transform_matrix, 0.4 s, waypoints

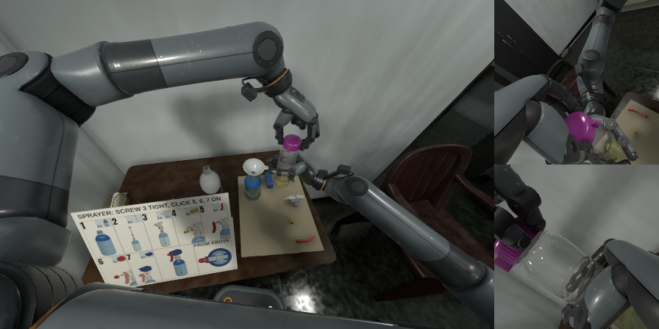R 473 -34 299, -18 98 -1, 98 17 -4, 11, tips 17 19 121, 24 55 126, 6 38 120, -12 44 119. L 469 -76 397, 1 0 -100, 16 99 0, 38, tips 17 -19 123, 26 -74 125, 6 -74 124, -13 -42 57. Base. Head 6 49. Camera 128 8 681, 66 7 -75, 10 -100 0
right matrix: 0.035 0.984 -0.175 0.473 0.017 0.175 0.984 -0.034 0.999 -0.038 -0.010 0.299; gripper: 0.011; thumb: 0.017 0.019 0.121; index: 0.024 0.055 0.126; middle: 0.006 0.038 0.120; ring: -0.012 0.044 0.119
left matrix: -0.987 0.159 0.013 0.469 0.159 0.987 0.002 -0.076 -0.012 0.005 -1.000 0.397; gripper: 0.038; thumb: 0.017 -0.019 0.123; index: 0.026 -0.074 0.125; middle: 0.006 -0.074 0.124; ring: -0.013 -0.042 0.057
base: 0.000 0.000 0.000
head: 0.100 0.849

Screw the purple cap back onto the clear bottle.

right matrix: 0.026 0.984 -0.174 0.472 0.012 0.173 0.985 -0.034 1.000 -0.028 -0.007 0.299; gripper: 0.000; thumb: 0.019 0.046 0.117; index: 0.022 0.030 0.116; ring: -0.012 0.043 0.119
left matrix: -0.524 0.852 0.001 0.470 0.852 0.524 -0.009 -0.079 -0.008 -0.004 -1.000 0.396; gripper: 0.023; thumb: 0.019 -0.049 0.114; index: 0.025 -0.057 0.121; middle: 0.006 -0.058 0.119; ring: -0.013 -0.041 0.057
head: 0.101 0.848
